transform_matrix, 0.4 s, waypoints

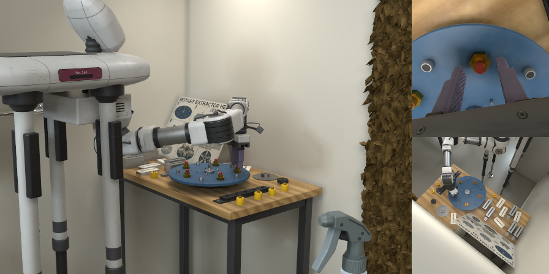R 729 -119 79, 0 0 -100, -40 -92 0, 40. Base. Camera -824 -1472 595, 70 69 -20, 70 -71 1
matrix: 0.915 -0.403 -0.003 0.729 -0.403 -0.915 0.002 -0.119 -0.004 -0.001 -1.000 0.079; gripper: 0.040
base: 0.000 0.000 0.000

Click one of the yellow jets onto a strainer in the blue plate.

matrix: 0.908 -0.419 -0.010 0.735 -0.419 -0.908 -0.003 -0.140 -0.008 0.007 -1.000 0.103
